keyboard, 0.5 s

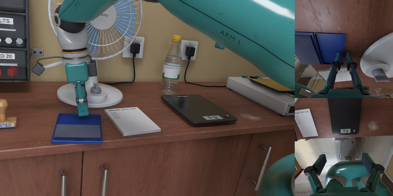R 238 81 662, 0 100 0, 92 0 39, 96. L -136 286 646, 17 99 3, -20 0 98, 14. Camera 309, 4 34 94, 99 -13 0

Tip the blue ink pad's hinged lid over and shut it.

L> f3 x14
